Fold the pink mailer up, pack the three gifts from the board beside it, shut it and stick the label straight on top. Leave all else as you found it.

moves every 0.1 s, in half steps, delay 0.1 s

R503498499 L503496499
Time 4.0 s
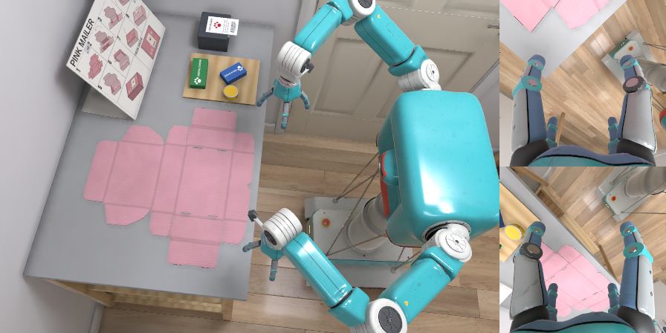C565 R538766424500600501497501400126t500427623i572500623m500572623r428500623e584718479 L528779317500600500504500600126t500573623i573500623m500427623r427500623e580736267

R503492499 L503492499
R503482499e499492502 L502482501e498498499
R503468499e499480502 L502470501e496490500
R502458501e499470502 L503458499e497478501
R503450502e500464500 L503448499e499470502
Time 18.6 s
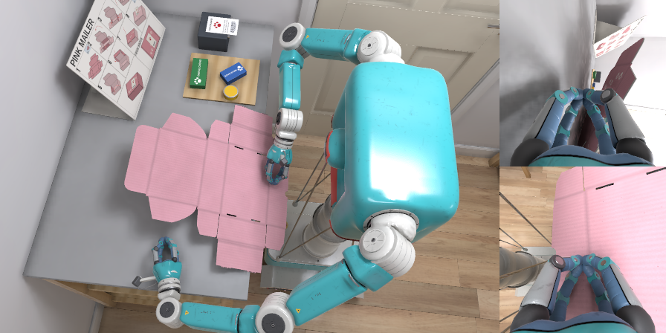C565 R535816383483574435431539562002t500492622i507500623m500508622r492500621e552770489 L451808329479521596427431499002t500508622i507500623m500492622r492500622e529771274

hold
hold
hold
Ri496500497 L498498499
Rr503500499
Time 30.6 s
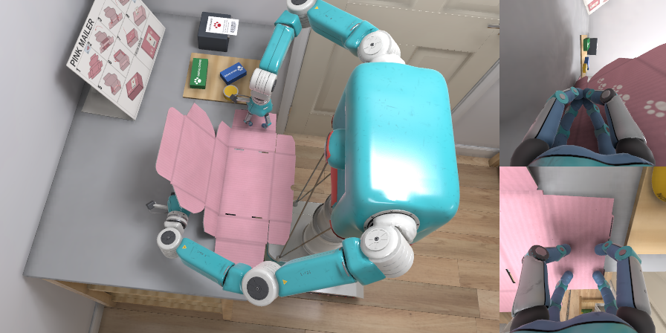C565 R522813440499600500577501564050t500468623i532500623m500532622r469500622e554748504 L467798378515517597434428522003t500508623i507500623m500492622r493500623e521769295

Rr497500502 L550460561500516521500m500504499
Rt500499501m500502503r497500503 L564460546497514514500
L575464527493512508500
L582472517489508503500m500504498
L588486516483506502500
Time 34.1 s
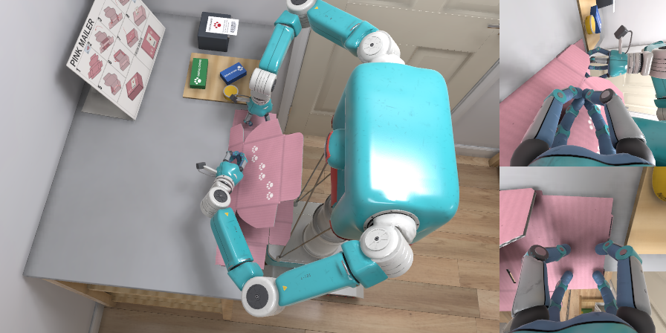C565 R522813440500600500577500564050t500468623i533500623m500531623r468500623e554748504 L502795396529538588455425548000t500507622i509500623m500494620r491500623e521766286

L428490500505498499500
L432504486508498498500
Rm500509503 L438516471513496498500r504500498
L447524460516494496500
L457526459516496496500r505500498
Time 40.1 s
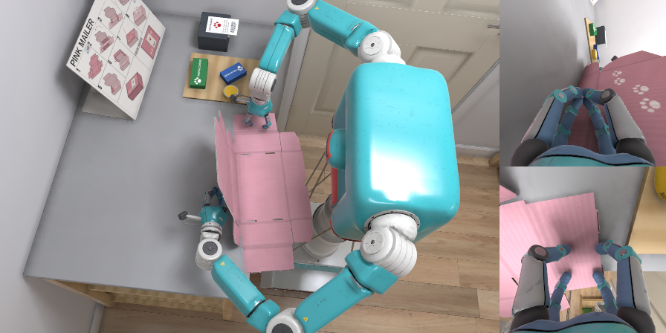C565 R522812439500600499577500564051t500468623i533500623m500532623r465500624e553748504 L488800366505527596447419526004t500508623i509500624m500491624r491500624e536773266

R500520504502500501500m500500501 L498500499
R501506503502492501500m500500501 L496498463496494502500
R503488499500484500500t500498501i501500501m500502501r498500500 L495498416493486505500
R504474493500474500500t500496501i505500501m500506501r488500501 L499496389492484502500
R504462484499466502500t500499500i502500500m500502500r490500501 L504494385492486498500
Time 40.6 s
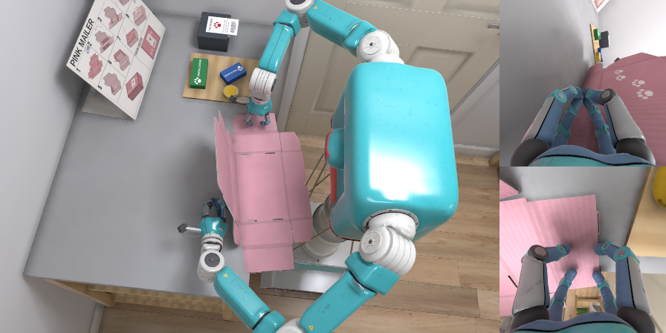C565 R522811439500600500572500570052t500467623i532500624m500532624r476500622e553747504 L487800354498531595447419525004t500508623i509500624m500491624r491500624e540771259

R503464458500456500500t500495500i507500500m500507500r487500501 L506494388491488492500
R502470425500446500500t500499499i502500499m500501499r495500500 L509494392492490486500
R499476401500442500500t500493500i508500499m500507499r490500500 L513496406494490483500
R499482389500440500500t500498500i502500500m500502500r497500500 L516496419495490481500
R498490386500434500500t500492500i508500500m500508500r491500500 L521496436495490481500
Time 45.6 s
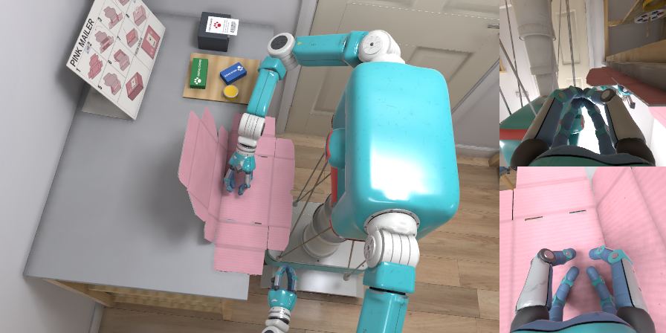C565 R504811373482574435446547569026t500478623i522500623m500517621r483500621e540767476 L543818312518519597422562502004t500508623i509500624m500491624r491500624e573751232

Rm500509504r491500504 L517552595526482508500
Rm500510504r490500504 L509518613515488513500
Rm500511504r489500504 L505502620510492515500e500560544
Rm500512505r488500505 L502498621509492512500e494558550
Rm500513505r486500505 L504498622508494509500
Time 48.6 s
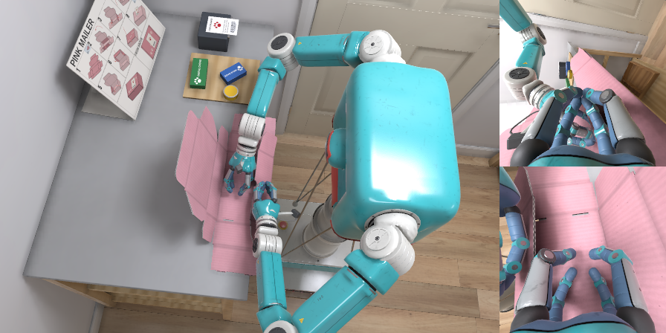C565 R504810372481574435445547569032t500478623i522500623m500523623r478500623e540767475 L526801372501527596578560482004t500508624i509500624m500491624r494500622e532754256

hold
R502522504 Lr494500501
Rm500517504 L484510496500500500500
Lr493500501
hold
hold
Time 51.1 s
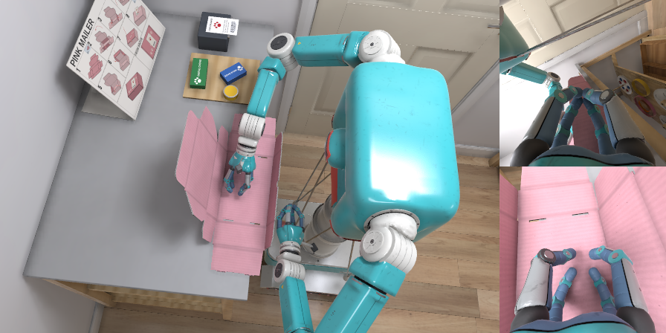C565 R504810373481574435446548569032t500478623i522500623m500523623r478500623e540767475 L546809355510523597534590475003t500508623i509500624m500491624r491500624e547755244

Rr476500504 L483490417476502477500
L485490418475502483500
L485490427476502489500
L489492455485500494500
hold
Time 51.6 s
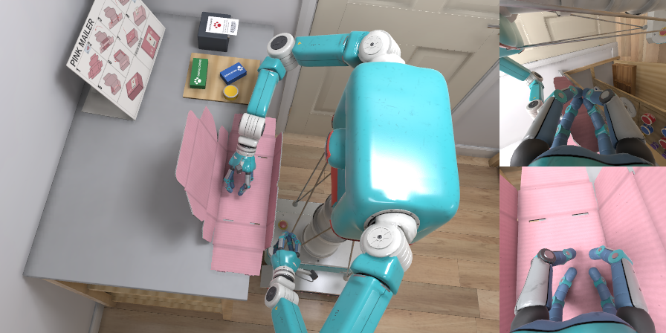C565 R504810373481574435446548569032t500478623i522500623m500523624r478500623e540767475 L543807332517542589550574455003t500508623i509500624m500491624r491500624e545729239

hold
hold
Rm500513503r477500504 L472510505491508495500t500495500i494500500m500505500r506500499
L443518507483514490500t500495497i492500496m500507496r508500495
L423512506485510494500t500492496i487500493m500512494r513500493
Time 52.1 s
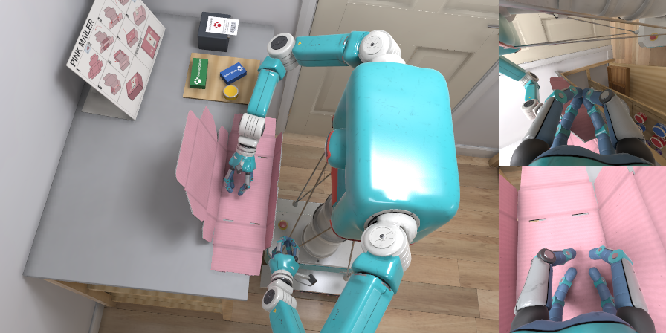C565 R504810372481574435446547569032t500478623i522500623m500523624r478500623e540767475 L541808330520546587551571451002t500507624i509500624m500492624r491500624e542727241

L418502502491502499500t500495497i492500495m500508496r509500496
L420498507492498502500m500507497r508500497
L425494522490500501500t500495498
L443492548488502500500
L466492571488504497500m500506497
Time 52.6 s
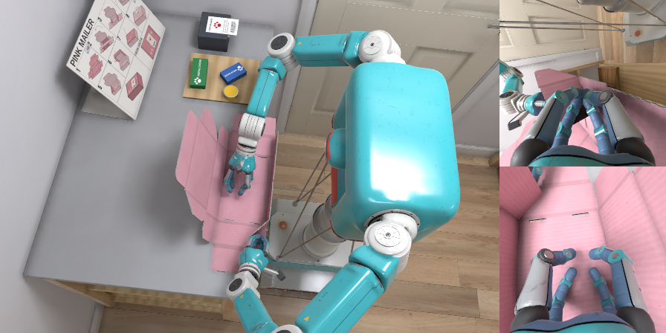C565 R504810373481574435446548569032t500478623i522500623m500523624r478500623e540767475 L520810333525554580550564441000t500507623i507500624m500493624r493500624e529722252

L490494582482506492500r508500496
Rm500512503 L512496583474510485500i493500497
L537500572470514480500
L549502556469514482500t500496497
L536502530481508489500i493500496r507500496
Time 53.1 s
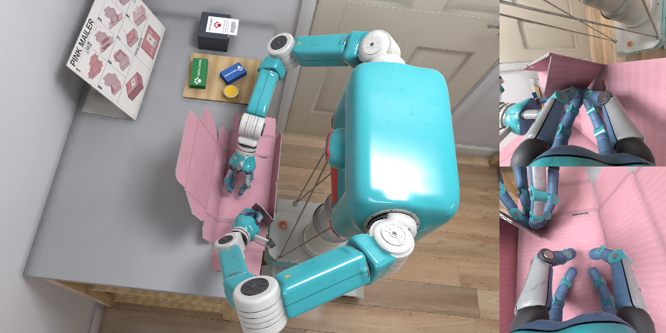C565 R504810373482574435446548569032t500478623i522500623m500523624r478500623e540767475 L520809353537566565550545426000t500506624i507500624m500493624r493500624e513715277

Rr478500504 L514500508493502496500
hold
L494496494502500501500
Rm500512502 L469482466511496509500
L440470431521490516500t500496498i494500497
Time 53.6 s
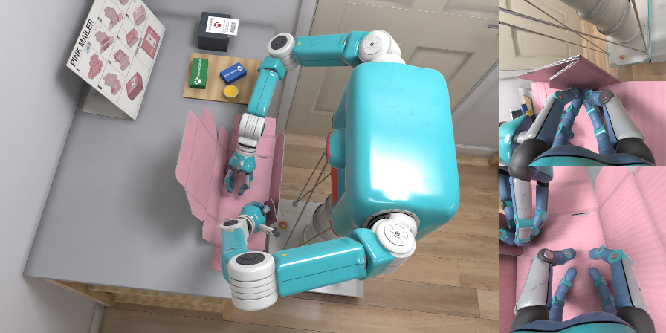C565 R504810373482574435446548569032t500478623i522500623m500523624r478500623e540767475 L524810356543569558549536421000t500507623i507500624m500493624r493500624e511712286

L430472414525486521500
Rm500511503 L429484411521486524500
L433496408518488524500
L435506405516488525500
L424514424516488521500
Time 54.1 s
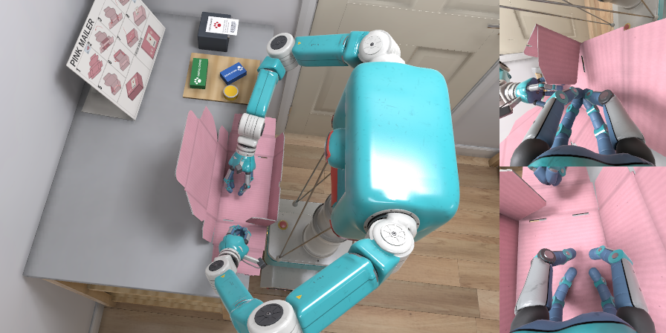C565 R504810372482574435446548569032t500478623i522500623m500523623r478500623e540767475 L506804334522563575548560436000t500507623i507500624m500493624r493500624e524714260

L409516454514490515500
L396516489509496508500m500505497
Rm500510503 L390514515506498501500
L404510551
L432506574
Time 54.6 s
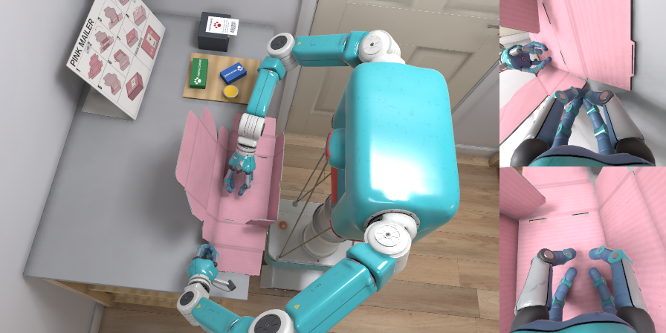C565 R504810372482574435446548569032t500478623i522500623m500523623r478500623e540767475 L480809325510556582544571446000t500507623i507500624m500493624r493500624e522727260

L480502562499500502500r506500497
L524498535499498506500i494500497
L560498504498496508500e519470463
Rr479500504 L580496488496496507500
L585494489495494509500t500497498
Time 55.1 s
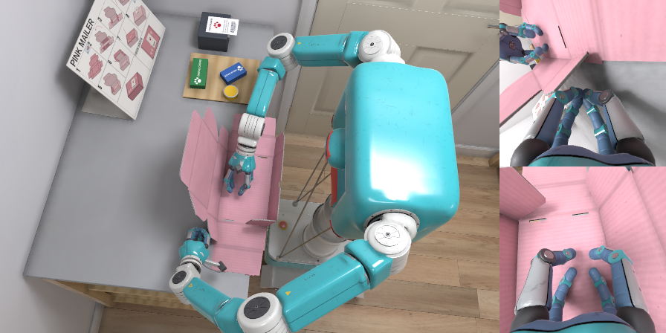C565 R504810372482574435446548569032t500478623i522500623m500523623r478500623e540767475 L478810337507557582543573446000t500507623i507500624m500493624r493500624e518728266

Rm500509503 L583494499494494510500i495500497
L572492527492494514500
L555492557487492518500m500505497
L533496579484488523500
L511500585484486528500
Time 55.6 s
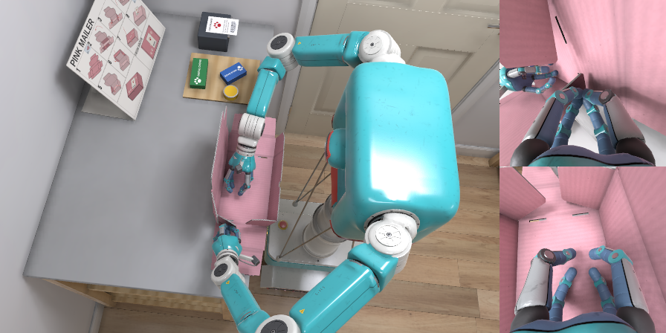C565 R504810372482574435446548569032t500478623i522500623m500523623r478500623e540767475 L498808341494563577537573443001t500507623i507500624m500493623r493500624e525722256

L485506582483486529500
L467508569483488525500
L473504542489492515500
hold
hold
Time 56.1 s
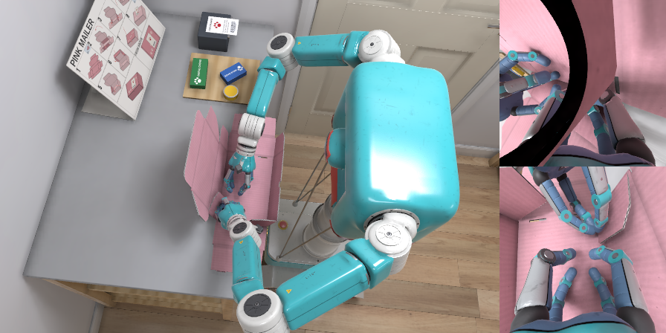C565 R504810373482573435446548569032t500478623i522500623m500523623r478500623e540767475 L495810360472569566528572436001t500507623i508500624m500493623r493500624e517726269

Lr505500497
Rm500508503 L498500499
Lt500497498
L497502498
hold
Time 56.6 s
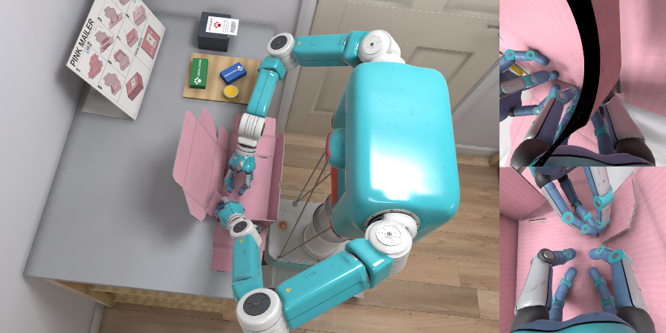C565 R504810373482574435446548569032t500478623i522500623m500522623r478500623e540767475 L495810360471569566528572437001t500507623i508500624m500493623r493500624e517726269

L498500499
Rr480500504
hold
hold
hold
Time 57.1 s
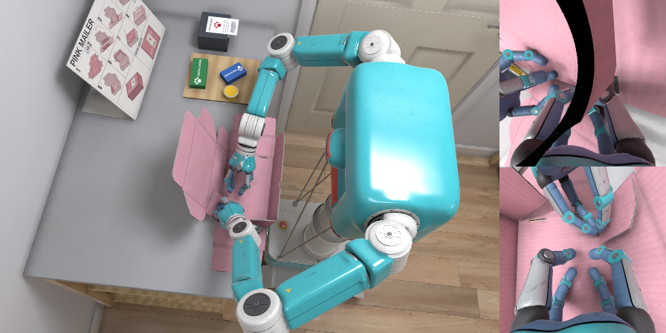C565 R504810373482574435446548569031t500478623i522500623m500522623r478500623e540767475 L494810360471569566528572437001t500507623i508500624m500493623r493500624e517726269

Rm500508502
hold
L502494497499502497500
Rm500507502 L519476479499514490500
L537454464499526486500
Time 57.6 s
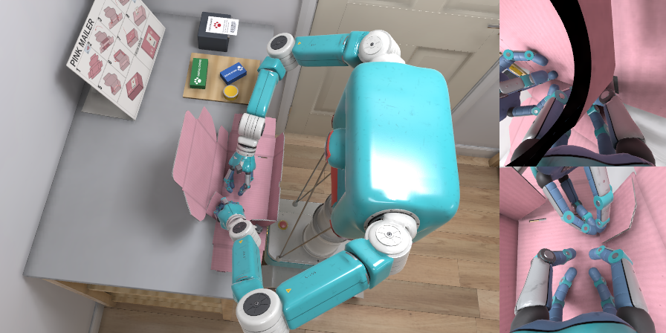C565 R504810372482574435446548569032t500478623i522500623m500523623r478500623e540767475 L495810359472570566528572436001t500507623i508500624m500493623r493500624e517726269

L546436460493538496500
L547426462487550511500
L540424470482560527500
L534432478480568539500
R502520504 L526452487479572545500
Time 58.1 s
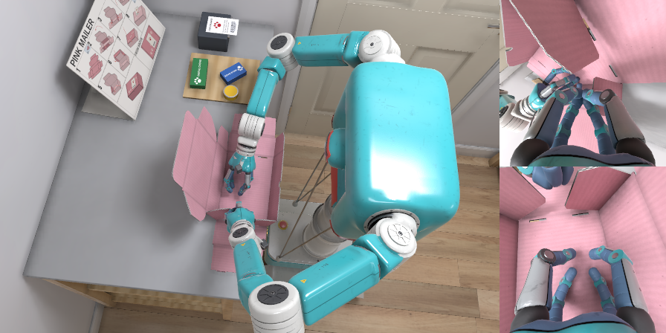C565 R504810372482574435446548569032t500478623i522500623m500523623r478500623e540767475 L506794350495575565497565424001t500507623i508500624m500493623r492500624e522698270

R502514504 L519470495480572546500
R501502503 L515482502486572545500m500504497
R501490503501502498500t500504500i497500500m500500501r494500503 L513488505490574545500r505500497
R501480503t500508497i489500496m500488495r511500496 L512492507493574544500
R501472503500502500500t500517491i476500487m500471485r529500485 L509492508494574543500
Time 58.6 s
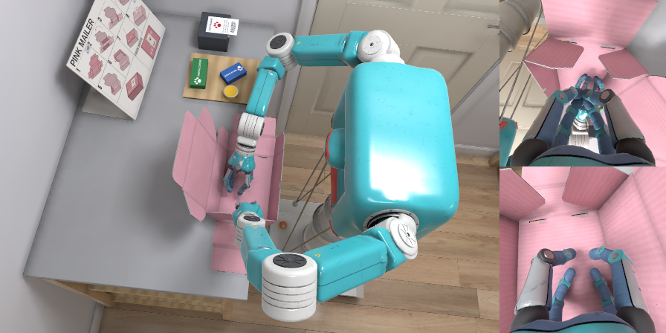C565 R504809373482574435447548570034t500479623i521500623m500526625r473500625e539766475 L512786348501584555425537444001t500507623i508500624m500493623r492500623e525681280

R505474512t500524485i468500477m500464475r540500473 L507494508495576541500
R510484531499500502500t500520486i473500479m500471478r531500476 L503498511497576542500t500501500i499500500m500500501r500500501
R520492565495496504500t500493506i508500508m500508507r492500507 L502502513498574540500t500499500i498500500m500501500r502500500
R531494594492492502500i509500509m500509508 L502504513497572537500m500502500r502500500
R538494607490492501500t500494505i507500506m500507506r494500505 L502506513498568536500m500503499
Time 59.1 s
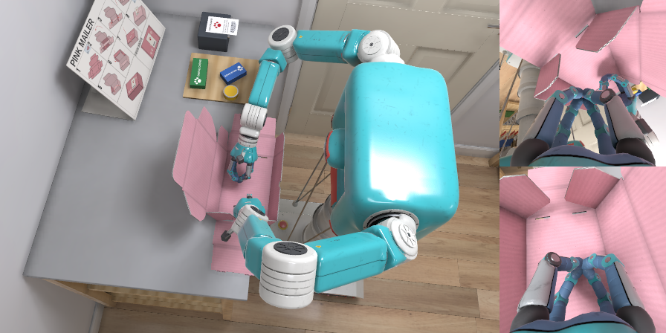C565 R506805380481573434446548569002t500492618i505500617m500507617r493500617e542763483 L513786351504587550400499509003t500508623i508500624m500492624r491500624e524680284

R539496608492492502500t500500502i500500502m500501502r500500502 L501506514500564532500t500505499i505500499m500495499r494500499e489516503
R541496609492492502500t500503501i497500501m500497501r502500501 L500508516502566533500
R541494605492492502500t500505500i496500500m500496500r504500500 L496510519502568536500t500505500r496500499
R542496600494494499500t500505500i495500500m500495500r504500500 L493514528503572539500t500505500i506500500m500495500r495500500
R540496595496494495500t500505500i494500500m500495500r505500500 L485516538505574540500t500506500i506500500m500494500r494500500
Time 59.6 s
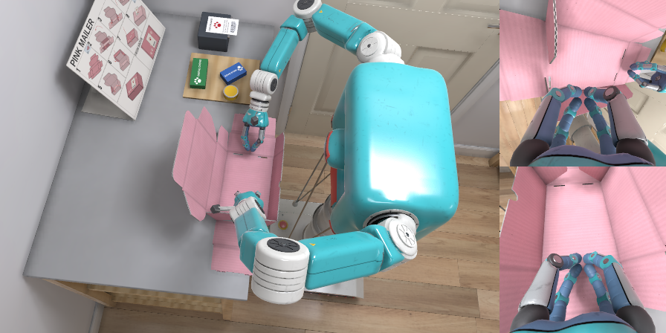C565 R516804410485567427440552561009t500489623i510500623m500511623r490500623e563754509 L513788355505588547432469566011t500512622i512500623m500488622r487500623e521684287

R541496586497492494500t500505500i495500500m500495500r505500500 L481518542505576540500t500505500i506500500m500495501
R543496571497492494500t500506500i495500499m500494500r505500500 L478522543505576540500t500505501i505500500m500494501r495500500
R546496549495494493500t500506497i491500495m500492496r507500496 L484524539505576540500
R551498527494494490500t500507496i490500495m500491495r508500495 L492526537503576539500t500504500i504500500m500495500r496500500
R565500507491494488500t500507496m500491495r509500495 L498530531502576540500t500502500m500497500
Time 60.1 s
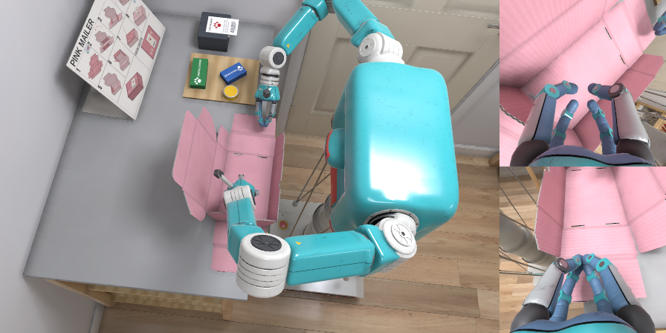C565 R528803431493565424440558555001t500493625i507500625m500508625r493500624e581745519 L508794366506588547507453588026t500520623i519500623m500481623r481500623e514695291

R579504495487494486500r508500497 L501536526505576540500
R588508491481496485500m500492496 L504544521507570536500e485540526
R584510486479496484500i491500496r508500496 L504552516504560533500e486540529
R554510474483498490500t500506497i492500496 L503548511502536520500e489536524
R521510459487498495500 L501540503500512507500
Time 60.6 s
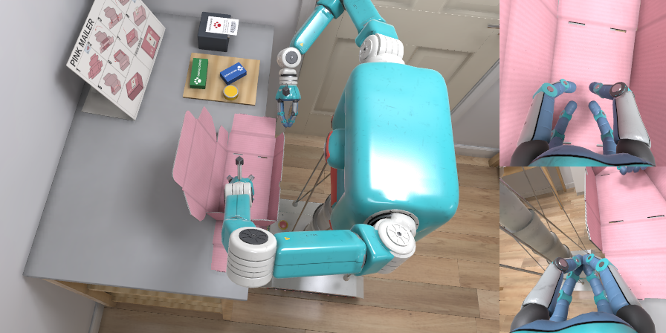C565 R548804430504554416447572544001t500493624i507500625m500507624r493500624e593745521 L508806373505588547573465558031t500522623i522500623m500478623r478500623e509707297

R502508453491500499500r507500496 L499532497
R496506454495500501500 L500522500
R499504469e482520492 L503520499
Rm500492496e489502498 Lr495500503
L503516499499500497500m500494504
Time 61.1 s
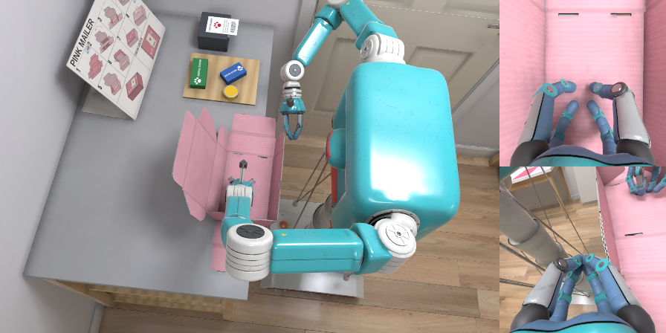C565 R551807419506547412448576538001t500493624i506500625m500507624r493500624e590753519 L508812374504588547578467554026t500522623i522500623m500482620r482500620e508711300

Lm500493504r492500504
Rt500505496i493500495 Lm500492505r491500505
Lm500491505r490500505
Ri493500496m500493496 Lm500489506r489500506
R497498501t500505497r506500496 Lr488500506
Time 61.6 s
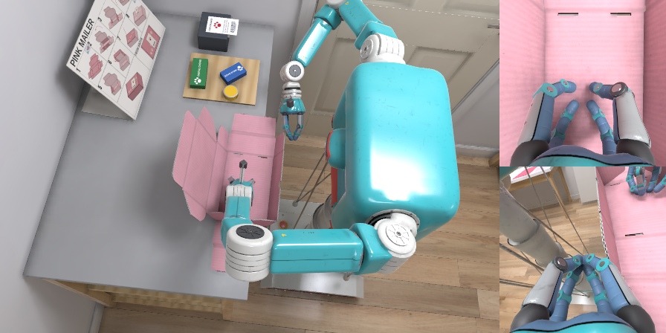C565 R551807419506547412448576538001t500493624i507500624m500507624r493500624e590753519 L508812374505588547578467554026t500522623i522500623m500483621r483500621e508711300

R496498502 L503516499m500487506r487500506
Lm500486506r485500506
Rr506500497 Lm500485506r484500506
Lm500484506r483500506
Lm500483506r482500506
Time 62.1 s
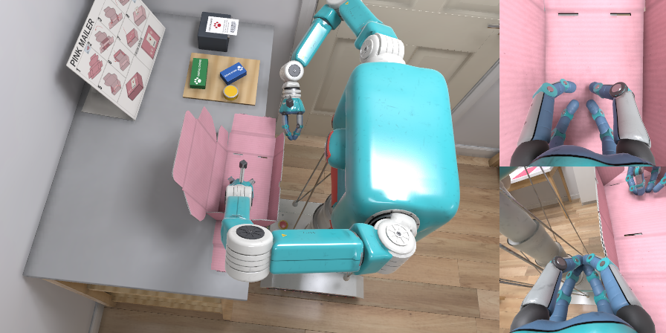C565 R551807420506547412448576538001t500493623i507500624m500507624r493500623e590753519 L508812374505588547578467554026t500522623i522500623m500483622r483500621e508711300

R505504487i493500496 Lm500482506r481500506
R517516462 L503520502m500481506r480500506e497522498
R500516463 L503522502m500479506r479500506e496526502
R496496507 L498498499500500500500t500499500i499500500r478500506e500502500
R500490521t500504497i494500497 Lm500478506r477500506e500498500
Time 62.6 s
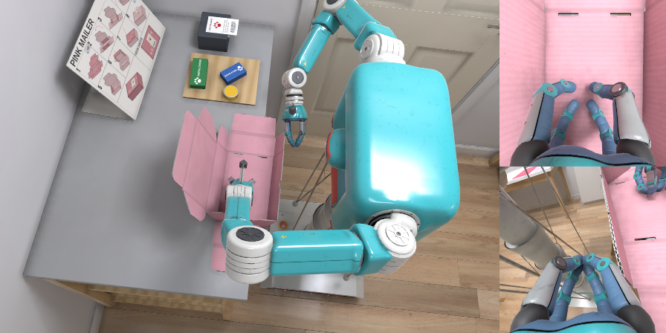C565 R552809414505547412447576538001t500493623i507500624m500507624r493500623e587757517 L507812374505588547578467554026t500522623i522500623m500483622r483500621e508712299

Rm500494496 L500506500m500481504
L504510498
Lm500486502
Lm500487502r485500503
L505516496499498497500m500488502r486500503
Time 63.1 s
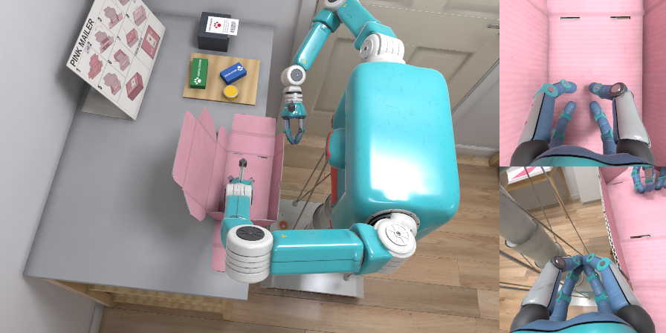C565 R552808416506547412448576538002t500492623i507500624m500508623r493500623e588755518 L507810374504588547578468553033t500521623i521500623m500475625r476500624e509710299

L506522497m500489502r487500503
Rm500494497 L509528496499498495500m500490502
L511534497m500491502r488500503
L500498500500500500500t500501500m500492502
Lm500492503r489500504
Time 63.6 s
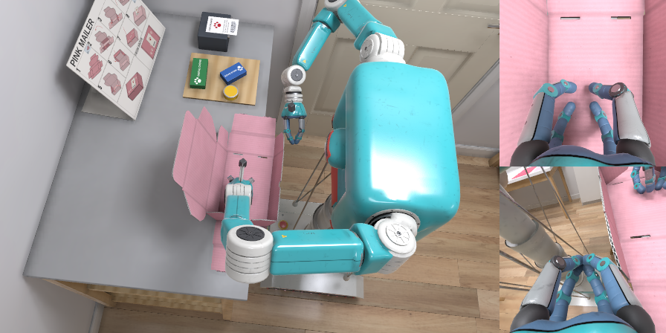C565 R552808416506547412448576538002t500492623i507500624m500508623r493500623e588755518 L507811374504588547578468553033t500521623i521500623m500475623r476500623e508711299

Lm500496502
Lm500505499r495500501
Lm500507499r496500501
Ri495500497 Lm500508498r498500501
Rr505500497 L500508500r498500501
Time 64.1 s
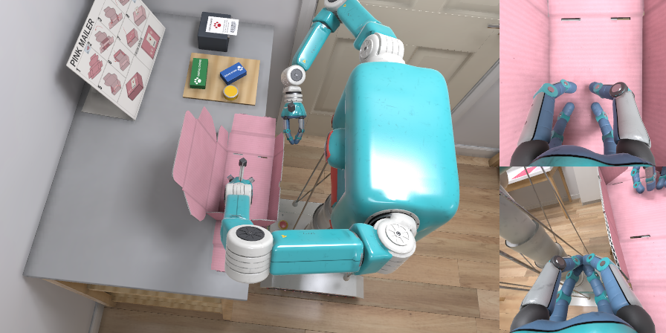C565 R552808416506547412448576538002t500492623i507500624m500508623r493500623e588755518 L507810374504588547579468553036t500522623i521500623m500473625r472500625e509710299

Rt500504498 L500510500r499500501
L500514500r499500501
L498514499r499500502
L497512501r497500502
hold
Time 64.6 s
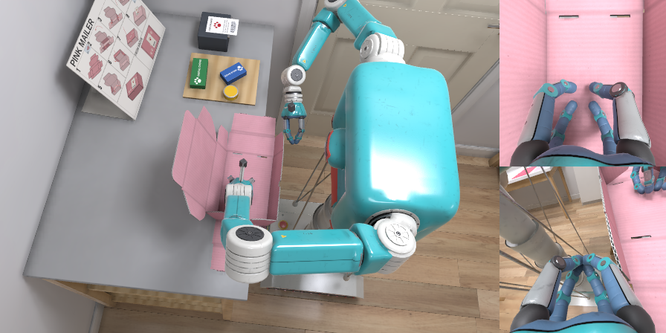C565 R552808416506547412448576538002t500492623i507500624m500508623r493500623e588755518 L507811374504588547579468553030t500522623i521500623m500479623r478500623e508711299

Lr495500503
hold
Lm500498501r494500503
R498504492
R492508482502500501500 Lr493500504
R467506493504500500500 Lm500497501
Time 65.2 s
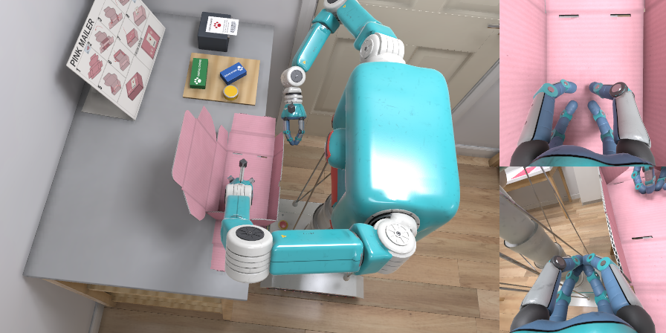C565 R552809415506547412447576538002t500492623i507500624m500508623r493500623e588756517 L507811374504588547578468553029t500522623i521500623m500480622r480500622e508711299

R440500512504500500500 Lr492500504
R425498522504500500500
R422496520507500500500
R425494503510500499500 Lm500496502r490500504
R429492483510500499500
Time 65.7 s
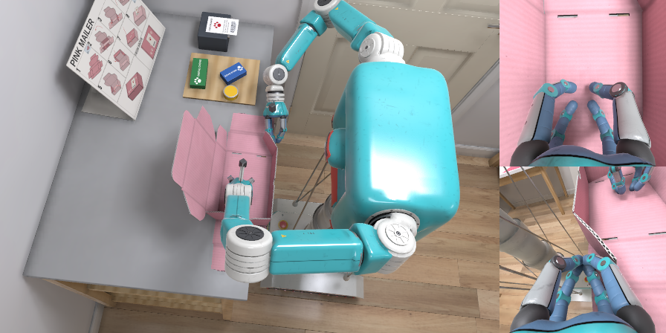C565 R535810418506552415447574542002t500492623i507500624m500508623r493500623e579757514 L507811375504588547579468553029t500522623i521500623m500479622r481500622e508711299

R443492458511498497500m500495497 Lr489500504
R460494440513496494500
R477494427517494487500e412490452 Lm500495502r488500504
R494496423521490480500t500503498
R516498428523486476500 Lr487500504
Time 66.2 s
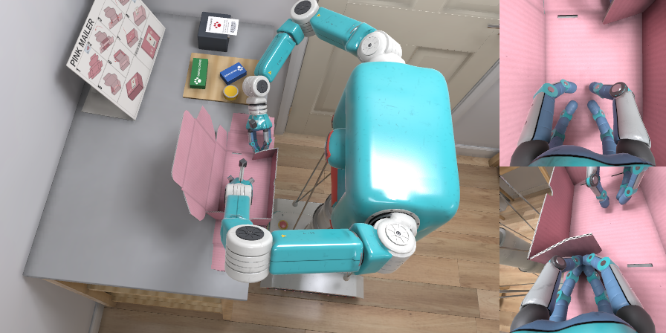C565 R524808403514562423451572549002t500493623i507500623m500508623r493500623e559757504 L507811375504588547579468553029t500522623i521500623m500480622r481500622e508711299

R534502437524486474500t500503498 Lm500494503
R527502460516492484500 Lr486500505
R510500487507498495500t500497500i502500501m500501500r499500501
Rt500499500i501500501m500499500r501500501 Lr485500505
R500498504499500502500 Lm500493502r485500504
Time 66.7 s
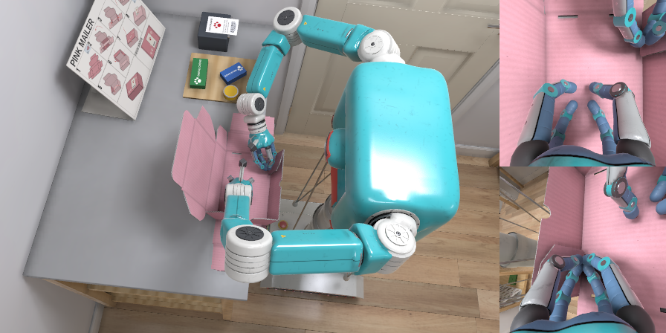C565 R529809393529570435457570556005t500490623i508500624m500509623r493500623e544755492 L507811375504588547579468553029t500522623i521500623m500480623r480500623e508711300

R482486536492504509500i499500500
R460472574485510519500m500497499 Lr484500504
R451470597482512524500 Lm500492503
R451480601484512528500t500501497i494500495m500494495r507500495
R455494606488514530500t500513489i477500481m500477482r524500481 Lr484500505
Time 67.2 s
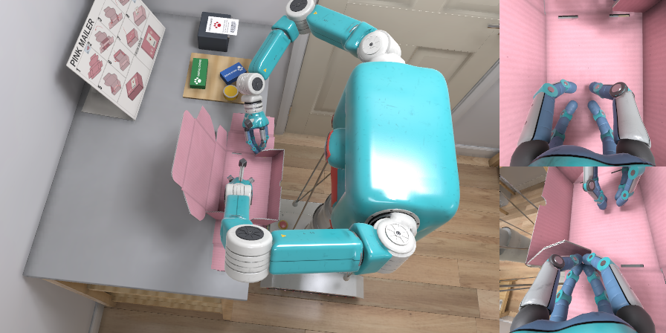C565 R520804409514565426450570552005t500490623i508500624m500509624r493500624e554753503 L507811375504588547579468553029t500522623i521500623m500479623r480500623e508711299

R461504604489514528500t500518485i471500473m500471474r530500473 Lm500492503r483500505
R452510592491512525500t500510492i481500485m500480485r520500484
R433514577494510519500t500502498i491500494m500490493r510500493 Lm500491503
R413516547493504512500t500496502i501500500m500500499r501500499 Lr482500505
R397516519493502505500
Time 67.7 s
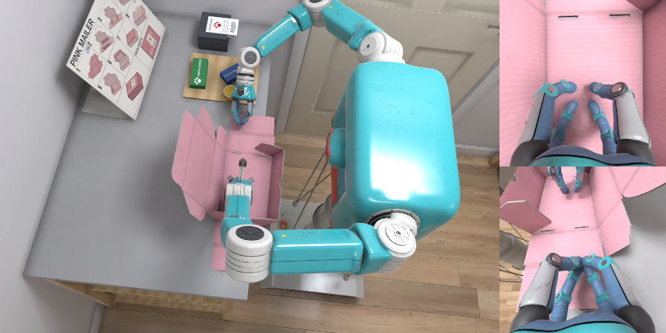C565 R504807433491559419441562552002t500492619i506500621m500507621r495500622e570754512 L507811375504588547579468553029t500522623i521500623m500479623r479500623e508711299

R400512482t500498501e425526441
R414508453498500499500t500503498i493500496m500492495r508500495e423514437
R459504447502500501500t500515490i477500482m500476482r523500481 Lm500491502r482500504
R506500453502502504500t500522481i467500465m500466466r534500464
R552498461504504505500t500516486i471500471m500470472r530500470 Lm500491502r482500504
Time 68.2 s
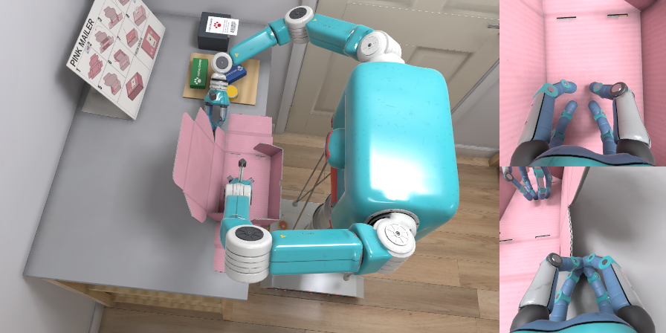C565 R484809426490556418441563550000t500494617i505500620m500507620r495500621e554760499 L506811374504588547579468553031t500522623i521500623m500478623r478500623e508711299

R578498473506504506500t500510493i478500482m500478482r523500481
R587498474508504509500t500504498i486500491m500486491r515500490 Lm500494502r485500504
R580494470512506511500t500498501i495500498m500495497r506500497 Lr486500505
R560492456515508511500t500494503i502500502m500502501r499500501 Lm500495502
R538490439515508511500i501500501e467456497 Lr487500505
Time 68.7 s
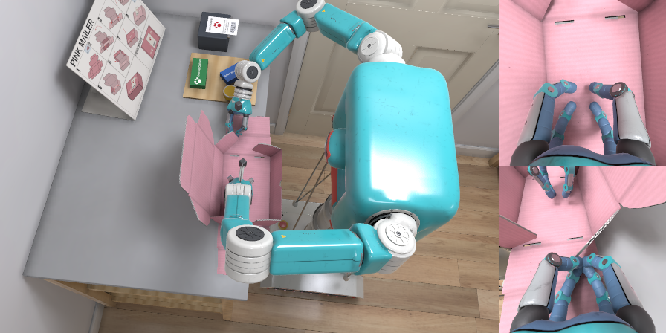C565 R503808419481561423439554558003t500492618i506500621m500508620r495500621e563756508 L507811374504588547579469553032t500522623i521500623m500476624r476500623e508711299

R517494434514506512500e460482482
R503498439513508517500t500505497i489500493m500488493r512500492e475528472 Lm500496501r488500504
R494500446513510517500t500517488i475500477m500474477r526500476e492564466
R475502447517512519500t500524480i467500462m500466463r533500461 Lm500497501
R453508445521514519500t500519487i471500472m500471473r530500471 Lr489500505
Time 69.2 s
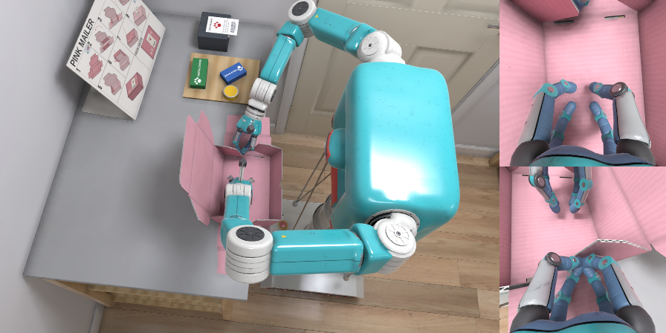C565 R506808403467567434437537568000t500493617i504500619m500507619r496500620e557757503 L507811374504588546579469553032t500522623i521500623m500476624r476500623e508711299

R456508461515510513500t500520486i469500469m500468471r532500468 Lm500498501
R479502484508504507500t500521484i467500466m500466468r534500465 Lr490500505
R496498500t500522484i466500466
Ri465500465m500465467r535500464 Lm500499501
R519488520493496492500t500522483r536500463 Lr489500504
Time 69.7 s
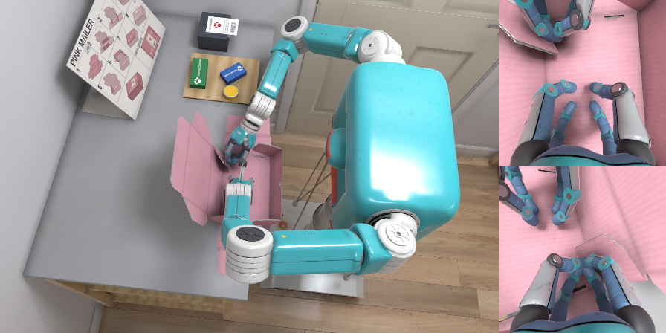C565 R499809396457570442438524575000t500495618i504500620m500506619r496500620e552766493 L507811374504588546579469553032t500522623i521500623m500476624r477500624e509711299

R550470549483490481500t500520485i467500468m500467470r533500467
R563460571479486476500t500515490i473500478m500474479r528500477 Lm500500501r490500504
R559460578480486479500t500509494i480500486m500481487r520500485 Lm500501500
R549464579479490484500t500503498i489500494m500490494r512500493e563428566 Lr490500503
R540470583478492485500t500496502i499500500m500499500r502500500e585466556
